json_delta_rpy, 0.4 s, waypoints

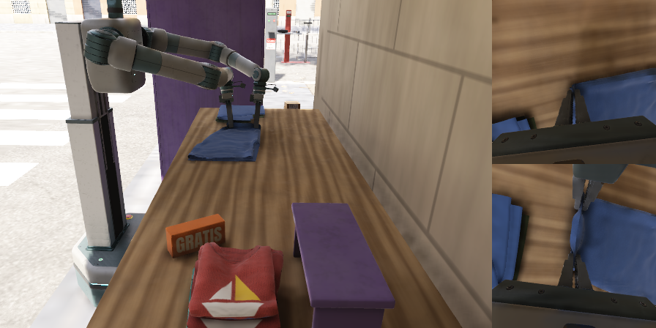R 519 223 26, 13 -18 -97, 0 -98 19, 6. L 650 224 24, -7 -19 -98, 0 -98 19, 7. Base. Camera 683 -1667 593, -4 92 -38, 100 5 1

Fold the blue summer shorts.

{"right": {"position": {"x": -0.6, "y": -7.9, "z": 41.8}, "rotation": {"roll": 3.8, "pitch": 0.1, "yaw": 0.2}, "grip": 0.03}, "left": {"position": {"x": 0.8, "y": -7.9, "z": 43.4}, "rotation": {"roll": 3.7, "pitch": 0.1, "yaw": 0.2}}}
